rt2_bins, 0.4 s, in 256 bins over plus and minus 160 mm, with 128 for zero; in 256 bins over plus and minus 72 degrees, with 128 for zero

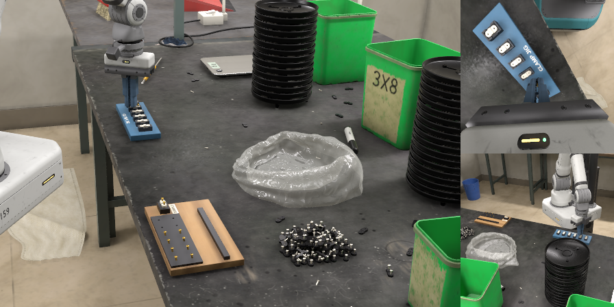R 224 411 804, 0 0 -100, -99 -11 0, 4. Camera 919 -1003 1385, -27 87 -42, 95 31 3

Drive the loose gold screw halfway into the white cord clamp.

0 124 129 128 128 128 48 254
